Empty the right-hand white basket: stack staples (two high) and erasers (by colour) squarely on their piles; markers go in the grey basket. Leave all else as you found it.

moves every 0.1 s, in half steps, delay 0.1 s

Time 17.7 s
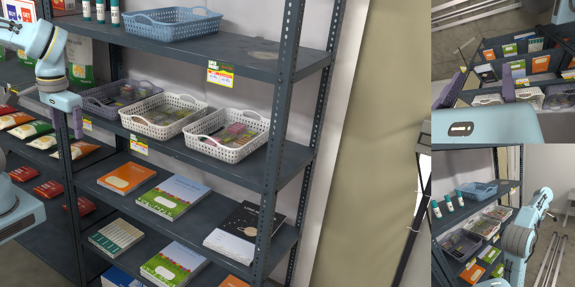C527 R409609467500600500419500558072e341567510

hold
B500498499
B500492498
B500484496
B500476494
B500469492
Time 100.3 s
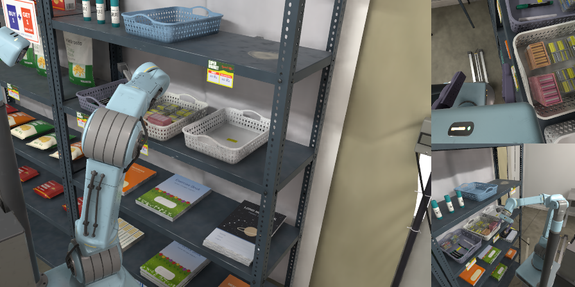C527 R433620532448562559563481575072e452590420

hold
hold
hold
hold
hold
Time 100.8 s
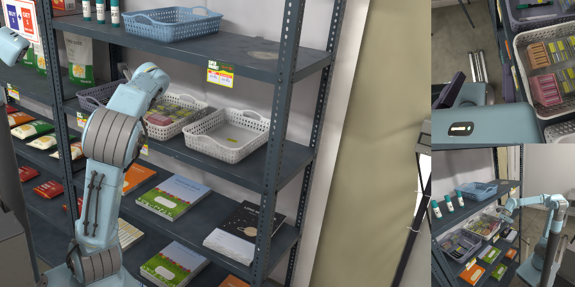C527 R433620532448562559563481575072e452590420

done
